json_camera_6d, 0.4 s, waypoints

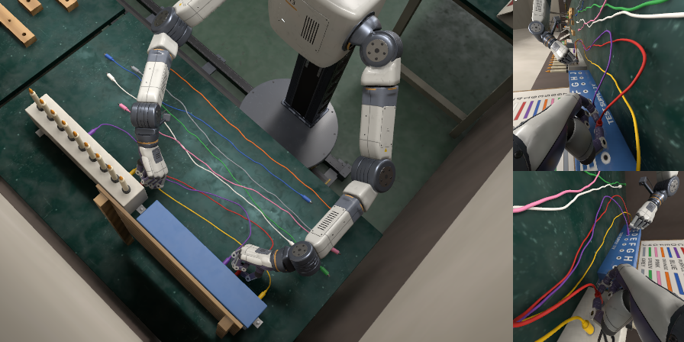R -335 36 1503, -57 63 53, 72 69 -6, 1, tips 19 35 106, 18 58 108, 7 45 63, -10 43 56, -22 42 51. L -54 291 1432, -58 70 42, 70 69 -19, 1, tips 18 -35 106, 20 -58 108, 7 -45 62, -10 -44 56, -22 -42 51. Base. Camera 1490, 9 -35 -93
{"right": {"position": [-0.335, 0.036, 1.503], "rotation": [0.405, -0.342, 0.848, 0.717, 0.694, -0.063], "gripper": 0.001, "thumb": [0.019, 0.035, 0.106], "index": [0.018, 0.058, 0.108], "middle": [0.007, 0.045, 0.063], "ring": [-0.010, 0.043, 0.056], "little": [-0.022, 0.042, 0.051]}, "left": {"position": [-0.054, 0.291, 1.432], "rotation": [0.422, -0.178, 0.889, 0.697, 0.691, -0.193], "gripper": 0.001, "thumb": [0.018, -0.035, 0.106], "index": [0.020, -0.058, 0.108], "middle": [0.007, -0.045, 0.062], "ring": [-0.010, -0.044, 0.056], "little": [-0.022, -0.042, 0.051]}, "base": [0.000, 0.000, 0.000]}

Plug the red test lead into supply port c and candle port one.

{"right": {"position": [-0.344, 0.042, 1.502], "rotation": [0.406, -0.341, 0.848, 0.716, 0.695, -0.063], "gripper": 0.000, "thumb": [0.020, 0.053, 0.095], "index": [0.022, 0.041, 0.098], "middle": [0.007, 0.045, 0.063], "ring": [-0.010, 0.043, 0.056], "little": [-0.022, 0.042, 0.051]}, "left": {"position": [-0.061, 0.297, 1.430], "rotation": [0.413, -0.175, 0.894, 0.703, 0.685, -0.191], "gripper": 0.000, "thumb": [0.020, -0.053, 0.095], "index": [0.022, -0.041, 0.097], "middle": [0.007, -0.045, 0.063], "ring": [-0.010, -0.044, 0.055], "little": [-0.021, -0.041, 0.052]}, "base": [0.000, 0.000, 0.000]}
